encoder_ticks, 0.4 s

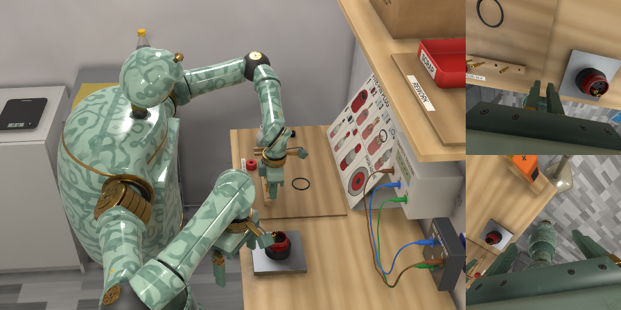R joints 135 77 -97 128 -117 138 -148, 334 -334 312, 0 0 -100, -50 -87 0, 110. L joints 106 30 -105 114 119 -93 115, 418 96 120, -1 0 -100, 8 -100 0, 14. Torso joints 305. Base. Camera 386 -1090 1216, -6 78 -63, 100 6 -2
3588,2922,950,3502,720,3613,369,110,3249,2384,856,3340,3407,995,3362,14,305,0,0,2048

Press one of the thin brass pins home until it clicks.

3588,2922,950,3501,720,3612,369,110,3271,2201,847,3205,3448,1029,3544,14,305,0,0,2048
